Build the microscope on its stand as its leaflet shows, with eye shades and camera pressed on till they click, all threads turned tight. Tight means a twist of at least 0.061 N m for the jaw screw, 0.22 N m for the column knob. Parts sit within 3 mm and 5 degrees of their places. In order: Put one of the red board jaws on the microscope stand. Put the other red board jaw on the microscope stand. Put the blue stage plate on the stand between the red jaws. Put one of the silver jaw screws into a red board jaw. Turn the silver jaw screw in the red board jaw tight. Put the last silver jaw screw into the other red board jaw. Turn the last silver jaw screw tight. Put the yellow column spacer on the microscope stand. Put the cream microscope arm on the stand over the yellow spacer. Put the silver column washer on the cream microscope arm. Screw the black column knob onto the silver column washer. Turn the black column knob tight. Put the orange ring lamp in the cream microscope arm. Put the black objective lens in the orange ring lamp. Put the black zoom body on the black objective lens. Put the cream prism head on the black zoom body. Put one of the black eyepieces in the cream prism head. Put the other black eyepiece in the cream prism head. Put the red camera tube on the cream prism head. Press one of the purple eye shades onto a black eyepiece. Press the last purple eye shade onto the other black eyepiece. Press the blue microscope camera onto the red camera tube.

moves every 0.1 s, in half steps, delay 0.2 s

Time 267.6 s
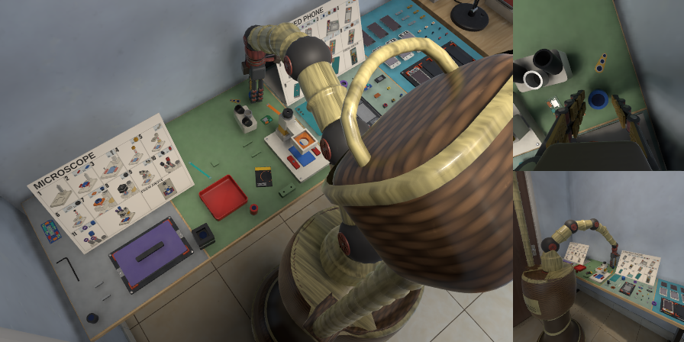C562 R507812499500600500472499596055e537680418

hold
R500496497500500500460
R500496497500500500460
R500496497500500500490
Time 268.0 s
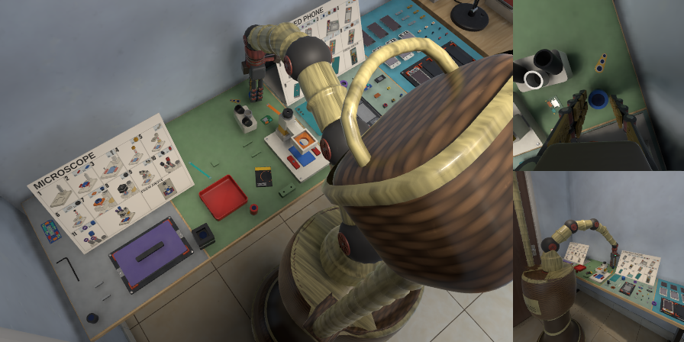C562 R507812499500600500472500596041e537680418

R500496497500500500490
R500496497500500500490
hold
hold
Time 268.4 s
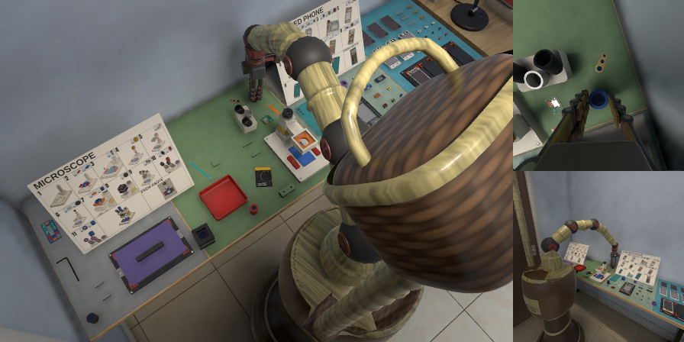C562 R507812499500600500472500596040e537680418

Re496504507
hold
hold
hold
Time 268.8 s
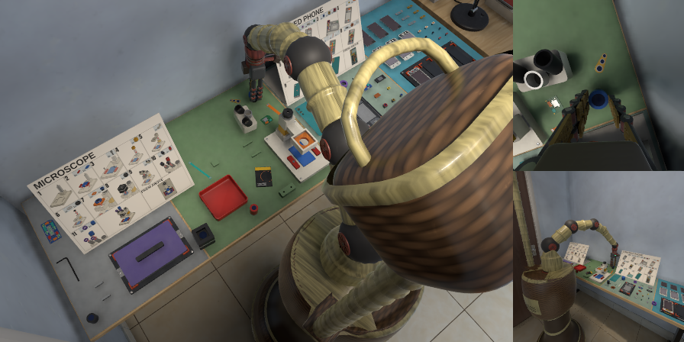C562 R507812499500600500472500596040e537680418

R502472496
R503446494
R506410492
R512396480
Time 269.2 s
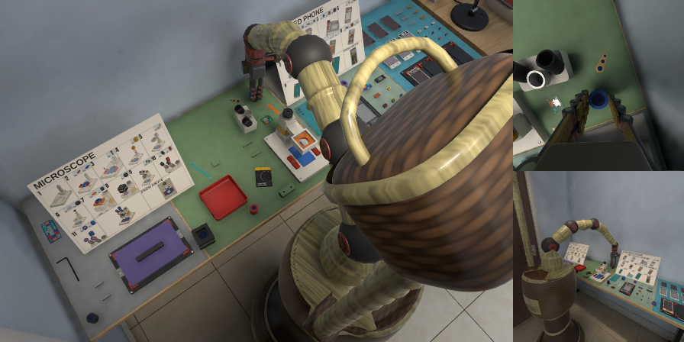C562 R507807499500600500472500596040e537676417

R520388469500498500500
R529394455
R538404441
R544414430499498499500
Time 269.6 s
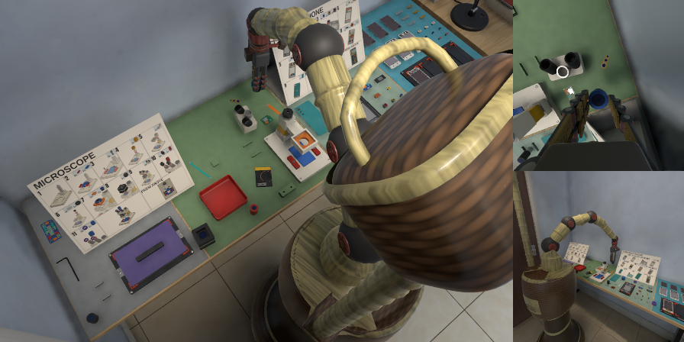C562 R511787494499600501471499596040e542660408

R553428419499496499500
R558442414499496499500
R563454407
R564462405499496499500
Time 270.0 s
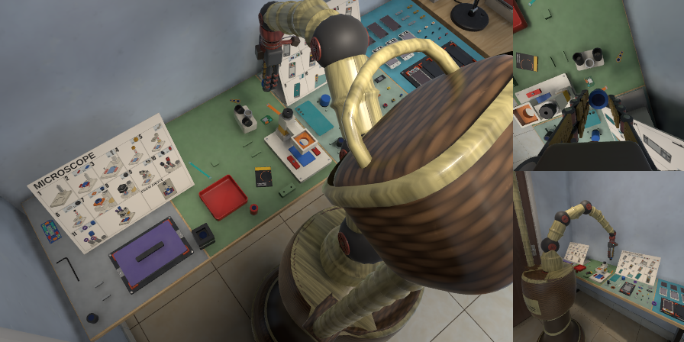C562 R519773481500600501469499595040e547646398

R564470402
R564478402499496499500
R563488401497496500500
R566498401497496500500
